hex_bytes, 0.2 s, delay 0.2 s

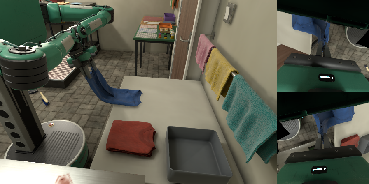R -254 415 766, 30 95 -4, 95 -30 -10, 6. L -245 416 868, 30 95 -3, -95 30 10, 4. Base. Camera 571, 1 55 84, 100 -3 0

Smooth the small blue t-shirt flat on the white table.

7FD8DD7E48887F67FFF1B80B7247D97998037FFFFF800800800
